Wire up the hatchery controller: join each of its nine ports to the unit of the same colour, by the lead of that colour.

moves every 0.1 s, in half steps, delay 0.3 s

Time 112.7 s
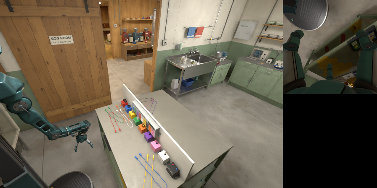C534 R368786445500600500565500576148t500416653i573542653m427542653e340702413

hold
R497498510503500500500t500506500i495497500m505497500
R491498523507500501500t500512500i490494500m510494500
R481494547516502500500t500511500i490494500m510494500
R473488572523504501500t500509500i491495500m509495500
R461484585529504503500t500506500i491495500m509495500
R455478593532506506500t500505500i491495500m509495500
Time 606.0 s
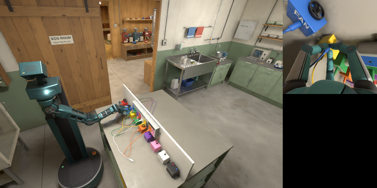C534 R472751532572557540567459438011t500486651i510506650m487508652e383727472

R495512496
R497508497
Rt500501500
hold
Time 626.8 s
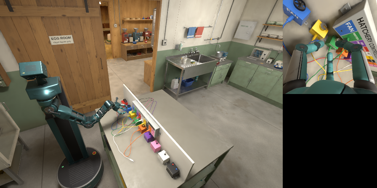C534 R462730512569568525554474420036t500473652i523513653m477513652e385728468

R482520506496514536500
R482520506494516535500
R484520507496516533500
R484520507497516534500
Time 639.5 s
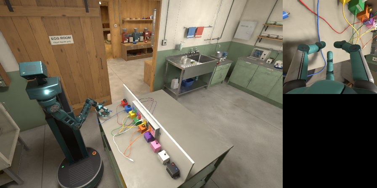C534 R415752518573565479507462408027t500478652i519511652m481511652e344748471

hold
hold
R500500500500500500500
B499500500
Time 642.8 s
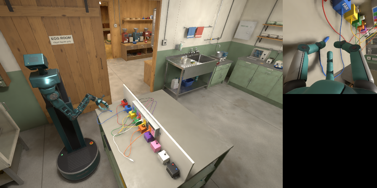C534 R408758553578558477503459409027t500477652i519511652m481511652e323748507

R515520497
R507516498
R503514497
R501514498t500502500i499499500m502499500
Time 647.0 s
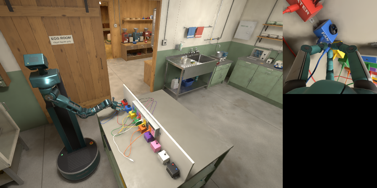C534 R454746543573557538565459436012t500484652i511506650m488507652e363729499

Rm501497499
Rm501497499
Rm501497499
Rm501497499
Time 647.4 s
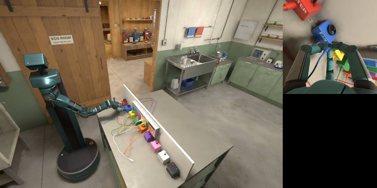C534 R455746543572557539567459438012t500484652i511506650m488507652e364729498

Rm501497499
Rm501497499
R506500502500498500500m501497499
R515502507m501497499
R525506511m501497499
R532508514m501497499
R531510513m501497499
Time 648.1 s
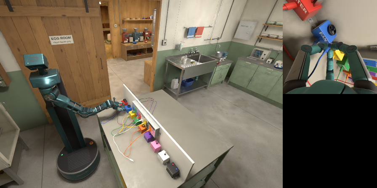C534 R456746543572557540567459438012t500484652i511506650m488507652e365727499

R525510511m501497499
R515510507m501497499
R507506504m501497499
R502508501m501497499
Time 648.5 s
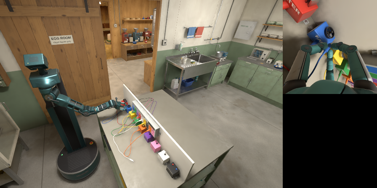C534 R462748546572557540567459438012t500484652i511506650m488507652e370723500

R500508500m501497499
R500508500m501497499
R500508500m501497499
R500506500m501496499
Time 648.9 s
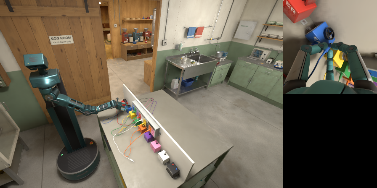C534 R464750547572557540567459438012t500484652i511506650m488507652e370722501

Rm501496499
R500504500499500502500m501496499
R498506499m501497499
R497508497m500499500
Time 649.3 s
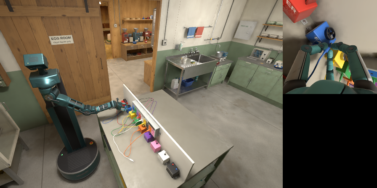C534 R464751547572557540567459438011t500485651i511506650m487507652e370722501

R495512496t500499500m499500500
R494514495
R491516495
R493514496
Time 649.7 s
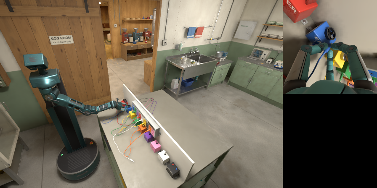C534 R464751547572557540567459438011t500486651i511506650m487507652e370722501

R497510497t500501500
hold
Ri497498499
hold
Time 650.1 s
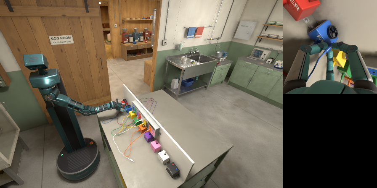C534 R462752546572557540567459438015t500484651i513508651m486508652e369724500

Ri495497498
hold
Ri494497497
Rt500498501i500500501m501499501
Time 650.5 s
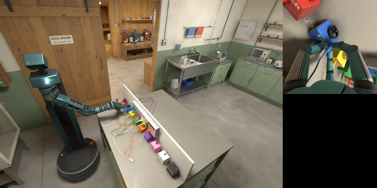C534 R462753546572557540567459438015t500484651i514508651m486508652e369724500

R498502499i502501501m503498501
Rm504498500
R500500500m505497500
Rt500503499i495497498m505497497
R499498502t500506498i492495496m508496495
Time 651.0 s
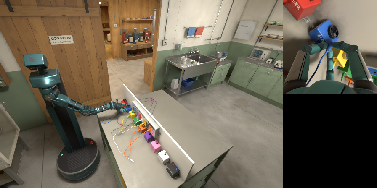C534 R462753546572557540567459438017t500483652i516509653m488507653e369724500

R499496502t500505498
R496492499t500505498i492496497m508495496
R491490495t500505498i491495496m507496496
R482488490t500506497i490494495m508495495
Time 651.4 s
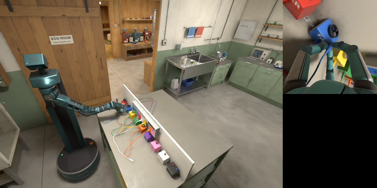C534 R462753546572557540567459438012t500485652i514508652m491505652e369724500

R472488484t500507497i489494494m509495495
R463490479t500508497i488493494m510494495
R461496478t500508496i487493493m511494494
R475500486t500509496i486492492m512493493
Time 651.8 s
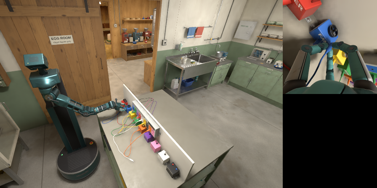C534 R458750544572557540567459438011t500485651i514508652m491505651e366727499

R491500495
hold
hold
hold
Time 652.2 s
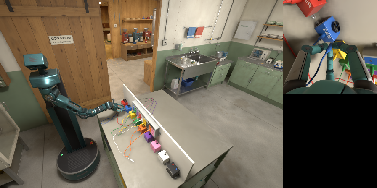C534 R453750541572557540567459438010t500486651i513508652m491505652e362731497

R509500505
R519500511
R530500517
R536500520
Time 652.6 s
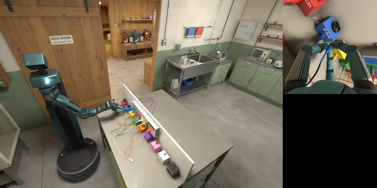C534 R454750541572557540567459438010t500486651i513508652m491505652e362730497

R535502517
R530504515
R521504510
R510506506
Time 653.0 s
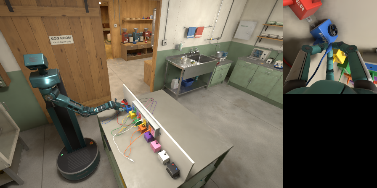C534 R461750545571558540567459438010t500486651i513508652m491505652e368725500

R503508503i485492491m511494494
R500510500
R502512501t500510495i483491489m513493492
R502514501t500511495i481490488m515491491
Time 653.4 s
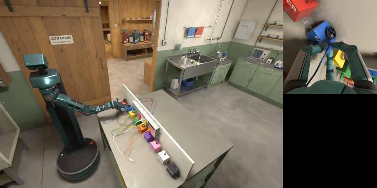C534 R463751546572557540567459438010t500486651i513508652m491505652e370722501

R503514500t500513493i479489486m517490489
Rt500512494i479489486
Ri479489486m516491490
Rt500509496i484491490m512493493
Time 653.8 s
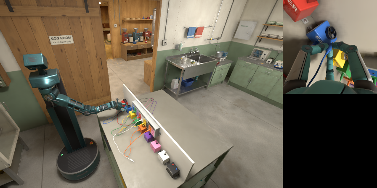C534 R463752546572557540567459438009t500487651i513508652m491505651e370722500

R500514500t500503499i494497497m504498498
R498516499t500499500i501500500m499500500
R497516497t500499500i501501500m499501500
R497514497t500499500
R498508499
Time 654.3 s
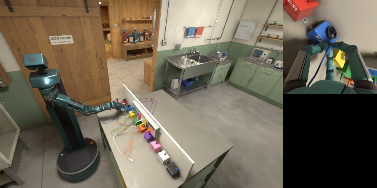C534 R463752546572557540567459438011t500486651i514508652m491505651e370723500

hold
R498506499t500501499
Rm498501501
hold
